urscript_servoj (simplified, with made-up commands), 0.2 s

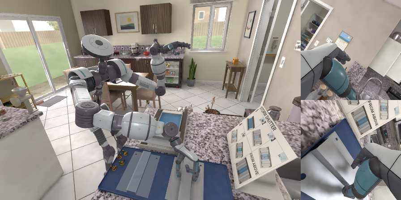R joints 110 33 -103 69 47 -54 32, 984 -276 27, 13 -48 -87, 97 26 0, 38, tips 22 18 153, 22 98 155, 9 54 93. L joints 72 33 8 135 17 -95 83, 654 374 563, 90 -35 -24, -42 -85 -33, 119, tips 21 14 152, 30 -130 154, 6 -130 154. Torso joints 481. Base. Camera 1141 -798 731, -52 74 -44, 83 56 -5
right: servoj([1.9253, 0.5691, -1.8060, 1.1994, 0.8237, -0.9487, 0.5513])
right: rq_move(174)
right: set_thumb([0.022, 0.018, 0.153])
right: set_index([0.022, 0.098, 0.155])
right: set_middle([0.009, 0.054, 0.093])
left: servoj([1.2557, 0.5784, 0.1409, 2.3507, 0.3018, -1.6606, 1.4455])
left: rq_move(0)
left: set_thumb([0.021, 0.014, 0.152])
left: set_index([0.030, -0.130, 0.154])
left: set_middle([0.006, -0.130, 0.154])
set_torso([0.481])
set_base([0.000, 0.000, 0.0000])

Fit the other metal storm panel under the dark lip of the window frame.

right: rq_move(189)
right: set_thumb([0.022, 0.023, 0.153])
right: set_index([0.022, 0.094, 0.155])
set_base([0.000, 0.000, 0.0002])
